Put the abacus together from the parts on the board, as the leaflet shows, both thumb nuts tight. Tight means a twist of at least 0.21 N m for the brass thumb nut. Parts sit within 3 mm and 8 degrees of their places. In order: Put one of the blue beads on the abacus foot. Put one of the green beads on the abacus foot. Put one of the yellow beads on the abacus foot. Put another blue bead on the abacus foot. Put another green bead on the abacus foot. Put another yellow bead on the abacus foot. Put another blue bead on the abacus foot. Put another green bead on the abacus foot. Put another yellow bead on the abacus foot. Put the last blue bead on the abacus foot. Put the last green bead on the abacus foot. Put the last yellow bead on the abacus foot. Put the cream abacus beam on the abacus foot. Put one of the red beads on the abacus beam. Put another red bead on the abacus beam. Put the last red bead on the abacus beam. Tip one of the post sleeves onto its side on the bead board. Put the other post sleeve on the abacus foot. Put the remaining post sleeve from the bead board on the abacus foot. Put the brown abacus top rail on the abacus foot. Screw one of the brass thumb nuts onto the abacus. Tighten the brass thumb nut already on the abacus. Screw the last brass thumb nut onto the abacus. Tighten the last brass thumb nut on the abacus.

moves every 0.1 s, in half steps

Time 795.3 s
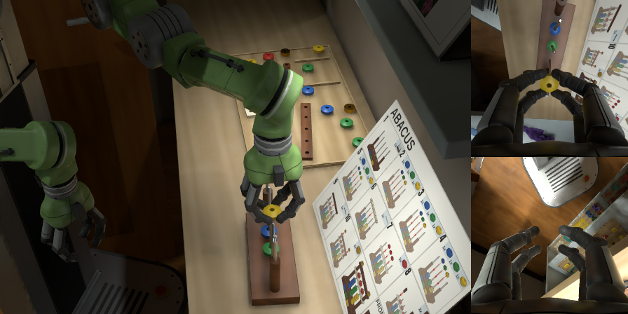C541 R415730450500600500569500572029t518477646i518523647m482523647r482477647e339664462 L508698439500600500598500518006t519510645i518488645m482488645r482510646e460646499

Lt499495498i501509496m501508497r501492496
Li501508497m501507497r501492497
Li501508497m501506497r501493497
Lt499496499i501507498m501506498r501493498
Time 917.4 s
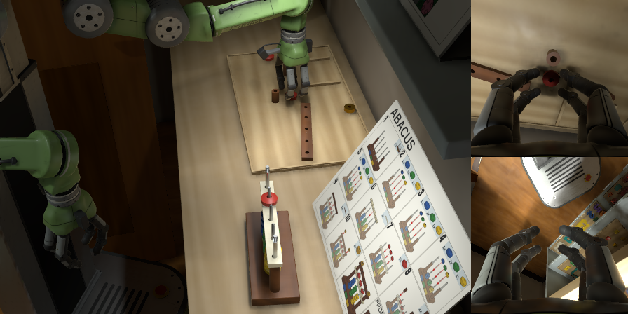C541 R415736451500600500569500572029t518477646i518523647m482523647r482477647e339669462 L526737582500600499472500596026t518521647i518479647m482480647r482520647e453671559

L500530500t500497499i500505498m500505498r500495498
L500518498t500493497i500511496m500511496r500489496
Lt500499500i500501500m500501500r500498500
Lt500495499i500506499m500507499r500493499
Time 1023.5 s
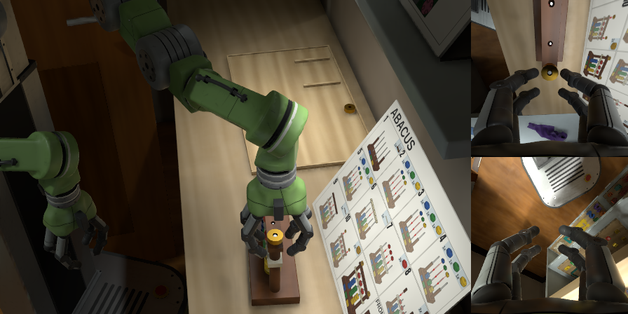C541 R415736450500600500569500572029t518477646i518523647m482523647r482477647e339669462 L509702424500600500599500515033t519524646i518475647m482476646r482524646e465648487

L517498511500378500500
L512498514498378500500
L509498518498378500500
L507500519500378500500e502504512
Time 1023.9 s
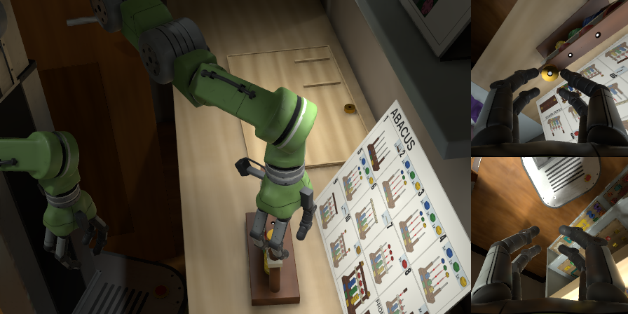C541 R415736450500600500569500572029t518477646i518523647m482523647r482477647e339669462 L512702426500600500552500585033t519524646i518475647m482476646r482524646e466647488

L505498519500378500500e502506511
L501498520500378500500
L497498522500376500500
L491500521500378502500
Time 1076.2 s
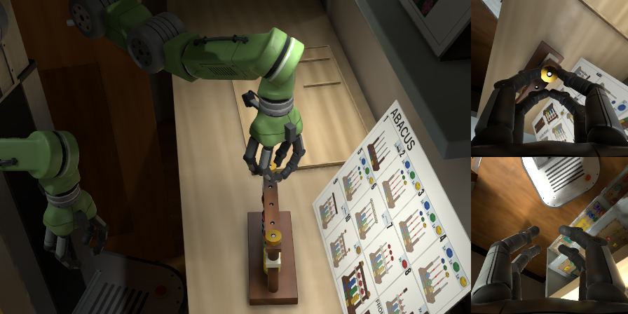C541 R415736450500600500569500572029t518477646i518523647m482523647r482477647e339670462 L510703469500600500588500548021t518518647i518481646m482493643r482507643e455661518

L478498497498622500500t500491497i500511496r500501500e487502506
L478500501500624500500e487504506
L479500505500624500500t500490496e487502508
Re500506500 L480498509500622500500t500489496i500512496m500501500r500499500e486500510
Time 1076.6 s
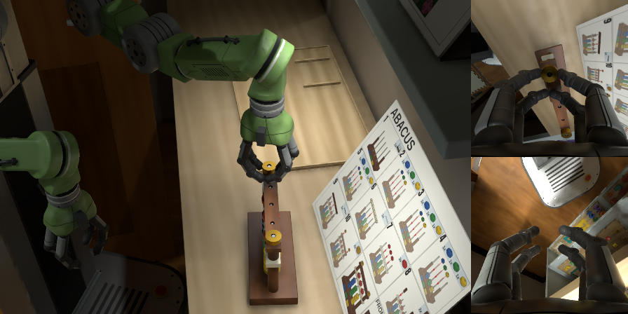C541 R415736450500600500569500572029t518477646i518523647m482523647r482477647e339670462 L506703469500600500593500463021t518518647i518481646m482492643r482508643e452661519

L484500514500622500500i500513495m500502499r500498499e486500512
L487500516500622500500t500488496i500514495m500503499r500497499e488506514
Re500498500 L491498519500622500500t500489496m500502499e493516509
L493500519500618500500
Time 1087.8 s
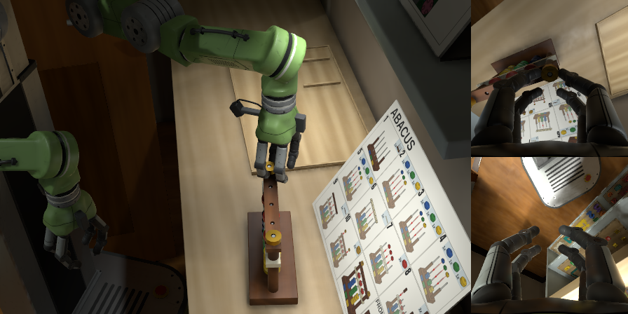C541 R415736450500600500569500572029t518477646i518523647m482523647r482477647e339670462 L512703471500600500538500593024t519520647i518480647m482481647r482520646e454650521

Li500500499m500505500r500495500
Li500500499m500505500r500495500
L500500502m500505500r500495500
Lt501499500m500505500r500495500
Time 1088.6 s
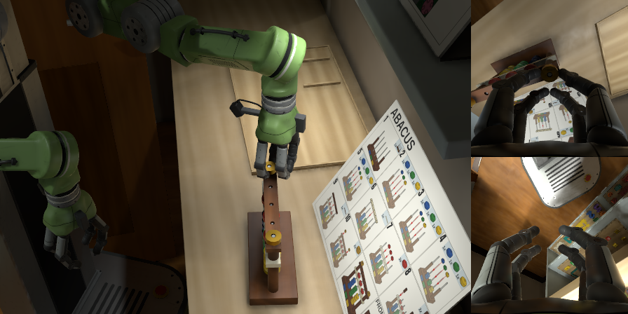C541 R415736450500600500569500572029t518477646i518523647m482523647r482477647e339670462 L512703471500600500538500593025t519520647i518479646m482493647r482508647e454651521

Lt500494498i500507498m500507496r500494497
Lt500485494i500520492m500520488r500481489
Lt500477489i500531485m500530479r500470480
L498498502498504500500t500476488i500533483m500532478r500469479
L496498497498522500500
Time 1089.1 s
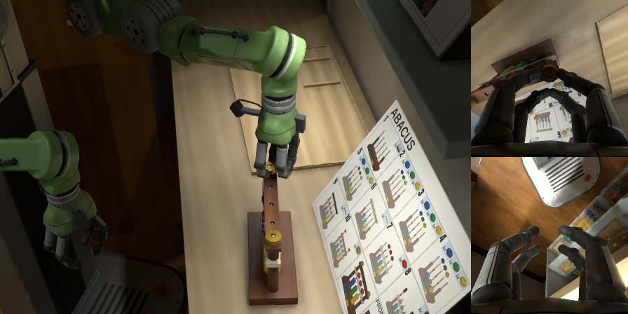C541 R415736450500600500569500572029t518477646i518523647m482523647r482477647e339670462 L512703471500600500540500592020t519517646i518482645m482496645r482506645e454651521

L495498495500542500500i500532484
L493498493500564500500m500531479
L491498493500578500500
L489496492500574500500
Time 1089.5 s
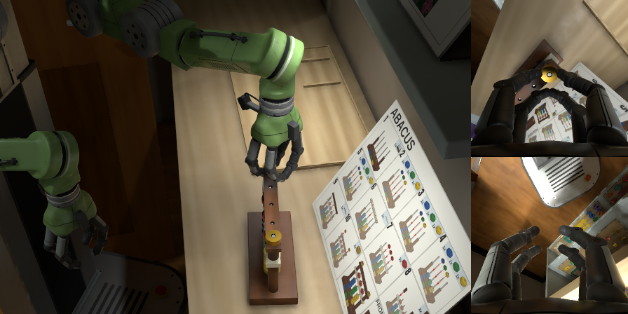C541 R415736450500600500569500572029t518477646i518523647m482523647r482477647e339670462 L511703469500600500577500564020t519517646i518482645m482496645r482506645e454653520

L491496494500558500500
L494498499500532500500
L496496499500512500500
hold
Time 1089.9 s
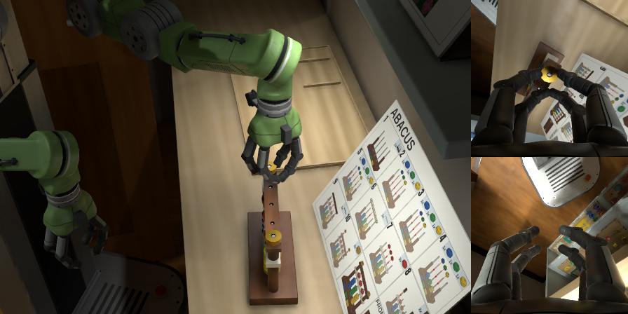C541 R415736450500600500569500572029t518477646i518523647m482523647r482477647e339670462 L510703469500600500589500546020t519517646i518482645m482496645r482506645e453654520

hold
L496498499500514500500
L494498499500530500500
L492496499500538500500
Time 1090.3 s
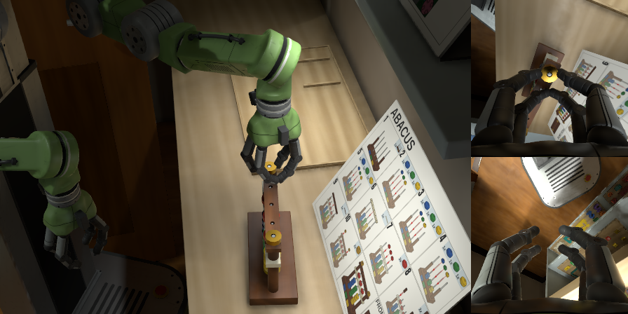C541 R415736450500600500569500572029t518477646i518523647m482523647r482477647e339670462 L509703469500600500594500534020t519517646i518482645m482496645r482506645e453654519

L492498499500538500500
L492498501500538500500
L492496501500538500500
L492498501500536500500
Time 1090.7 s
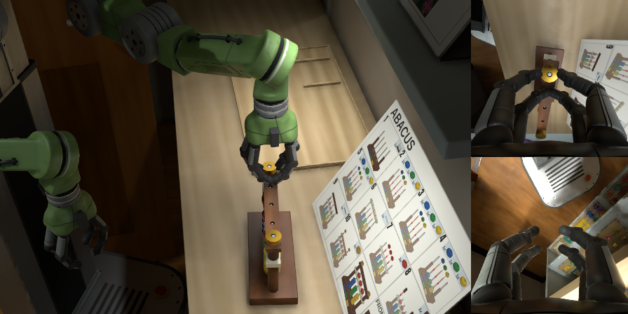C541 R415736450500600500569500572029t518477646i518523647m482523647r482477647e339670462 L508703468500600500600500507020t519517646i518482645m482496645r482506645e453656519

L492498501500536500500
L492496501500538500500
L491498503500538500500
L491498503500538498500
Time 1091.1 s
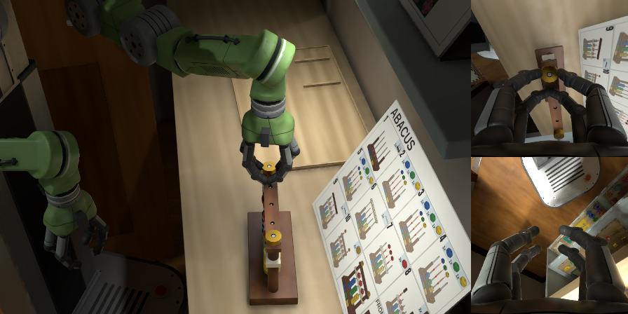C541 R415736450500600500569500572029t518477646i518523647m482523647r482477647e339670462 L507703468500600499598500481020t519517646i518482645m482496645r482506645e452657520

L491496503500538498500
L491496503500538500500
L493498503500534500500
L495498503500522500500
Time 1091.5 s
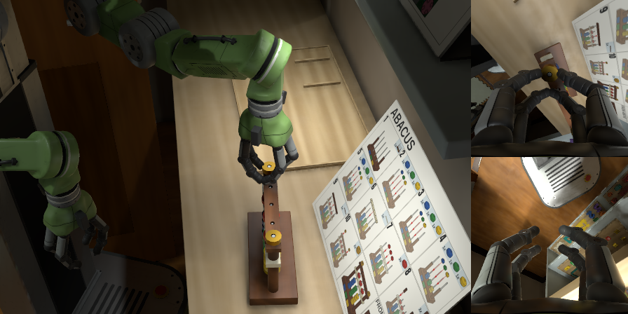C541 R415736450500600500569500572029t518477646i518523647m482523647r482477647e339670462 L506703469500600499590499457020t520517646i518482645m482496645r482506645e451659520

hold
hold
L495496503502516500500t498477489i501533483
L493496505502532500500
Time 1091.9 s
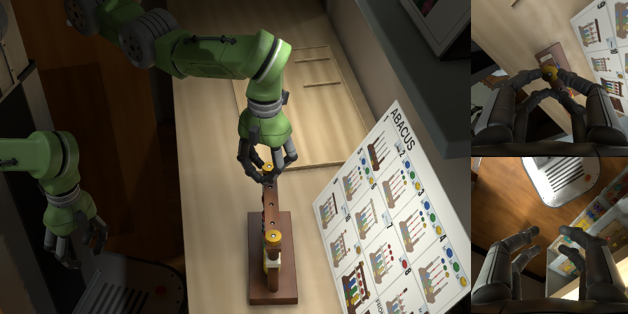C541 R415736450500600500569500572029t518477646i518523647m482523647r482477647e339670462 L506703469500600500586500449020t519517646i518482645m482496645r482506645e451659520

L493496505500538500500i501532483
Re500498500 L493496505500538500500i501532483e498514502
L493496505500538500500i501533483
L493496505500536500500i501532483
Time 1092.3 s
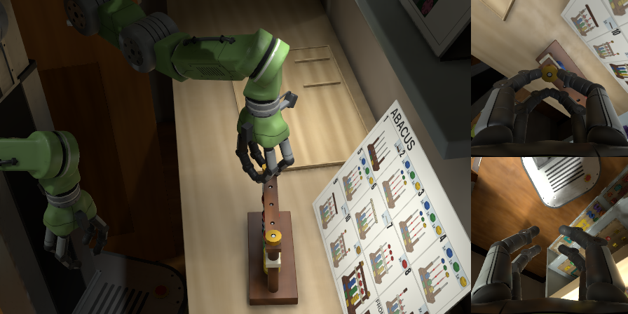C541 R415736450500600500569500572029t518477646i518523647m482523647r482477647e339670462 L505703470500600500570500429020t519517646i518482645m482496645r482506645e451662520

L495496505500522500500i501533483
L497496504500510498500i501533483
L498496502i501533483
Li501533483
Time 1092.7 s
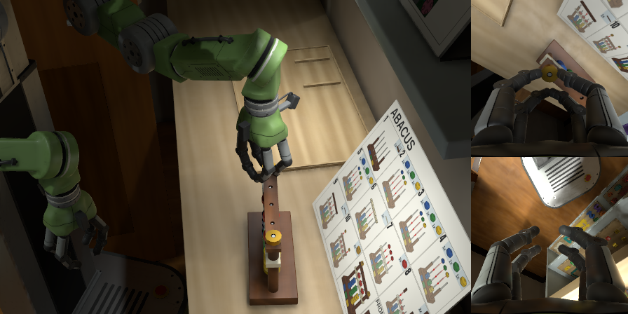C541 R415736450500600500569500572029t518477646i518523647m482523647r482477647e339670462 L504703470500600500565500424020t519518646i518482645m482496645r482506645e450662521

Li501533483
Li501533483
Li501533483
L496494501500502500500i501533483
Li501533483
Li501533483
Li501533483
Li501533483
L498494502500506500500i501533483
L497494504500516500500i501533483e498490502
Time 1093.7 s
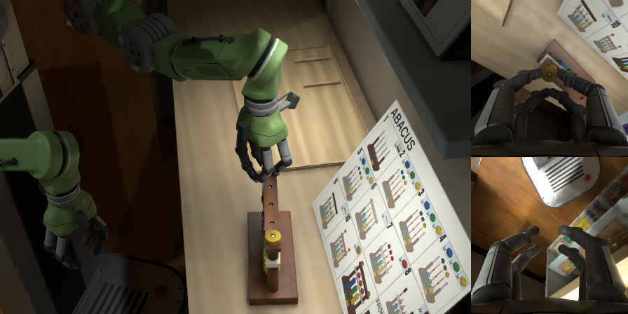C541 R415736450500600500569500572029t518477646i518523647m482523647r482477647e339670462 L504703470500600500565500424020t519518646i518482645m482496645r482506645e451662521

Re500504500 L495494505500522500500i502533483
L495494505500526498500i502533483e495494503
L495496505500522498500i502533483
Li502533482
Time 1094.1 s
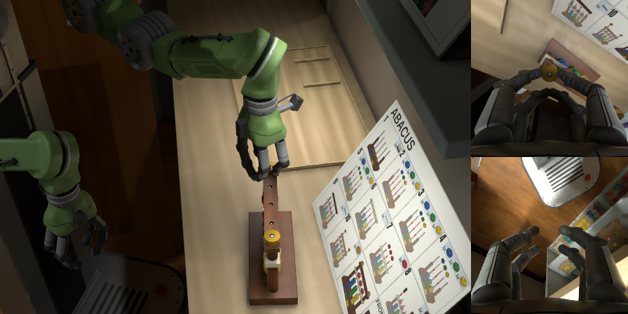C541 R415736450500600500569500572029t518477646i518523647m482523647r482477647e339670462 L504703470500600500553500415020t519518646i518481646m482496645r482506645e450661521

Lt499477489i502533482
Li502533483
Li502533483
Lt499488495i501518493m500517491r500483491
Lt499500500i500501500m500501500r500499500
Lt500501500i500499500m500499500r500501500
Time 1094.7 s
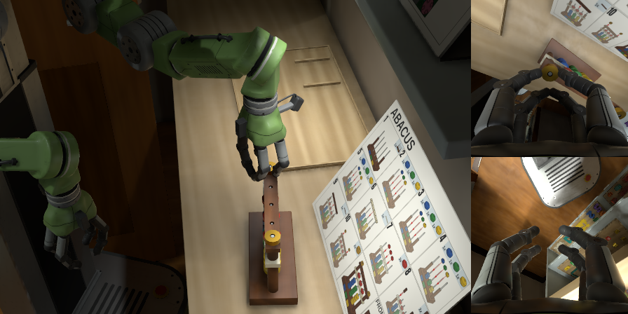C541 R415736450500600500569500572029t518477646i518523647m482523647r482477647e339670462 L504702470500600500552500414023t520520646i518481646m482495646r482507646e450661521

Lt500501500i500498500m500499500r500501500
Lt500500499i500498499m500499499r500501499
Lt500501499i500497500m500498499r500502499
Lt499507499i500491500m500487500r500513500
Lt499514500i500487501m500477501r500521501
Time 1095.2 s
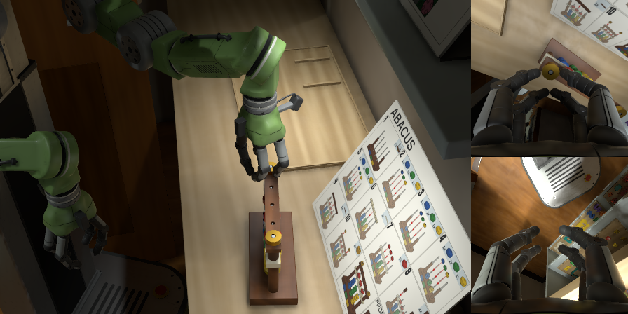C541 R415736450500600500569500572029t518477646i518523647m482523647r482477647e339670462 L504702470500600500551500414031t520524646i518477646m482491645r482511645e450661521

Lt499512501i500490501
Lt499504501i500496501r500512501
Lt500498500i500501500
Lt500496500m500498500
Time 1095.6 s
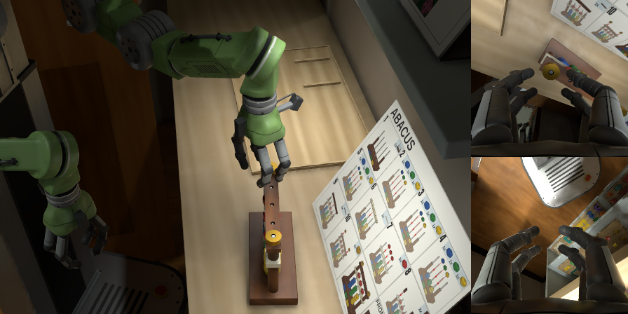C541 R415736450500600500569500572029t518477646i518523647m482523647r482477647e339670462 L504702470500600500551500414049t519533647i518468647m482471647r482530647e450661521

L500486502t500497500r500501500
L500462502m500499500
L503448517500492500500
L511450544500476500500
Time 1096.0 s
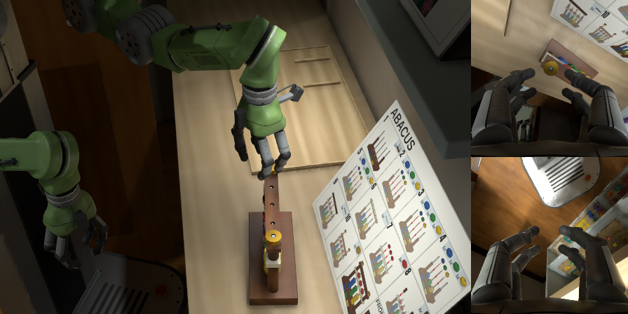C541 R415736450500600500569500572029t518477646i518523647m482523647r482477647e339670462 L504696471501600500553500415045t519531647i518469646m482470647r482530647e450657522

L517466572500462500500
L522482591500456502500
L525494599502454502500e493498541
L526496601502452500500e494508540
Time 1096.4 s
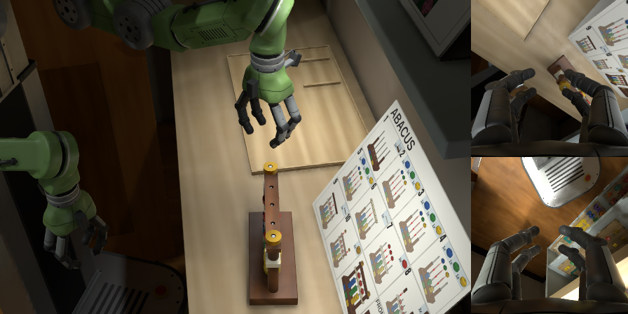C541 R415736451500600500569500572029t518477646i518523647m482523647r482477647e339670462 L508691488500600500575500434045t519530647i518469646m482470647r482530647e448654530

L527498599502452500500e494508536
L527496597502452500500e495502534
L523498587502456500500e498500528
L517498572502466500500e499502522
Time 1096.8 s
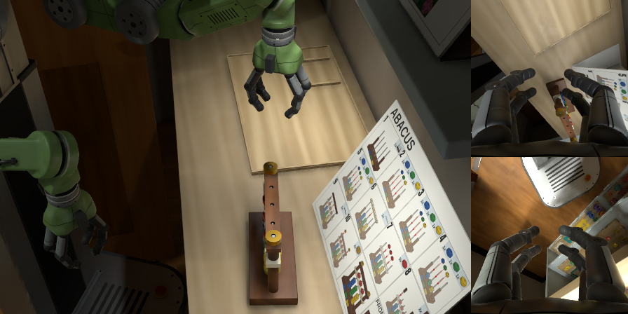C541 R415736451500600500569500572029t518477646i518523647m482523647r482477647e339670462 L514691508500600500593500463045t519530647i518469646m482470647r482530647e447655537

L511498546500478500500e500502514
L505498521e499500506
Le500500500
L500500500502500500500
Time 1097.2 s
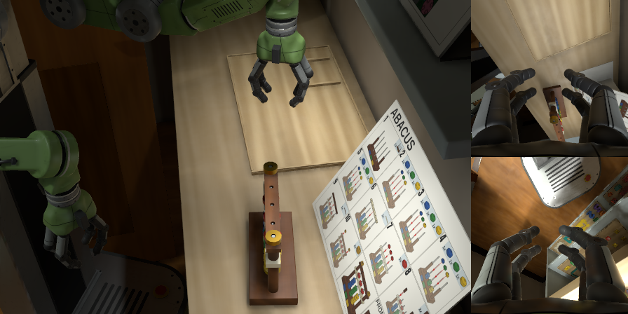C541 R415736451500600500569500572029t518477646i518523647m482523647r482477647e339670462 L515691514500600499596500473045t519530647i518469646m482470647r482530647e447655539

hold
hold
hold
hold
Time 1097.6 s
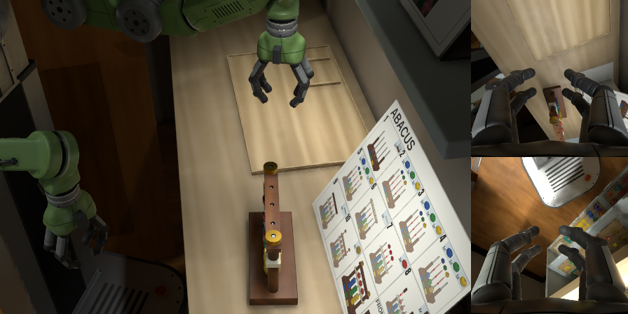C541 R415736451500600500569500572029t518477646i518523647m482523647r482477647e339670462 L515691514500600500596500473045t519530647i518469646m482470647r482530647e448655539

hold
hold
hold
hold
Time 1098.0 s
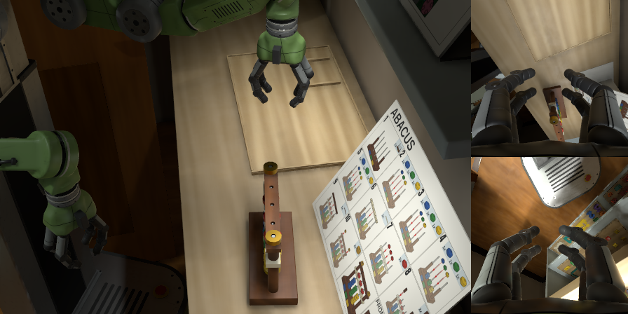C541 R415736451500600500569500572029t518477646i518523647m482523647r482477647e339670462 L515691514500600500596500473045t519530647i518469646m482470647r482530647e448655539

hold
hold
hold
hold
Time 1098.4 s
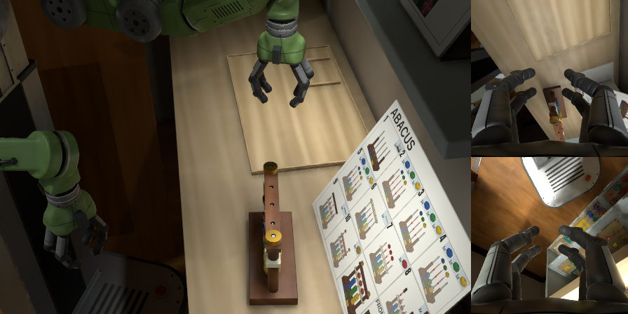C541 R415736451500600500569500572029t518477646i518523647m482523647r482477647e339670462 L515691514500600500596500473045t519530647i518469646m482470647r482530647e448655539

done
